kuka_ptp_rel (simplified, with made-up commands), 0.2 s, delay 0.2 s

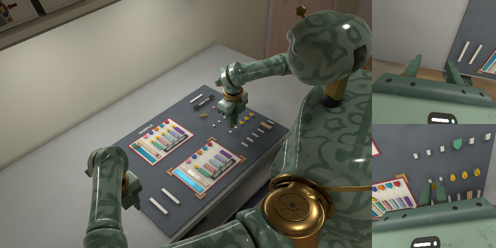R joints 59 53 -59 121 112 -123 118, 418 -244 50, 0 0 -100, -27 -96 0, 13. L joints 96 53 -90 104 121 -106 69, 493 269 110, 0 0 -100, -26 -96 0, 60. Torso joints 285. Base. Camera 35 591 893, 43 -60 -67, -85 -51 -8

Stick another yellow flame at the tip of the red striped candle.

R: PTP_REL {A1 2.31, A2 -6.98, A3 -3.32, A4 -3.28, A5 -0.67, A6 -1.18, A7 4.58}
R: GRIP(11.7)
L: PTP_REL {A1 -0.14, A2 -0.02, A3 -0.01, A4 -0.04, A5 -0.14, A6 0.11, A7 -0.07}
SET_torso({t1 0.8})
